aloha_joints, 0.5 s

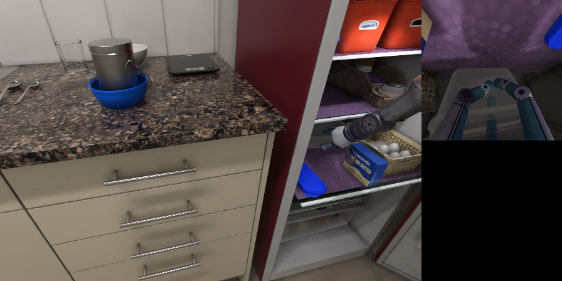R joints -6 73 76 -9 -51, 641 63 657, 64 7 -76, 40 82 41, 15, tips 0 -3 123, 9 5 124, -25 15 123. Torso joints 499. Camera 45 652 1162, 80 -20 -56, -24 -97 0
[-0.107, 1.270, 1.328, -0.162, -0.886, 0.13, 0.000, -0.003, 0.123, 0.009, 0.005, 0.124, -0.025, 0.015, 0.123, 0.499]

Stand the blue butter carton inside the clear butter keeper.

[-0.107, 1.270, 1.328, -0.163, -0.885, 0.00, 0.000, -0.003, 0.123, 0.002, 0.001, 0.124, -0.021, 0.013, 0.123, 0.499]
